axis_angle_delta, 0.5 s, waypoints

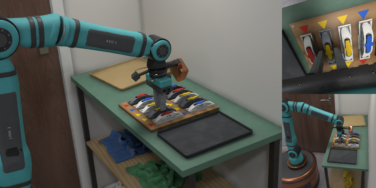R 625 34 48, 0 0 -100, -4 100 0, 28. Camera -30 -1305 761, 36 84 -40, 90 -43 -9

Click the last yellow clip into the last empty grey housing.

position: -0.2 0.1 2.5; rotation: -0.58 -0.81 0.03 0.1
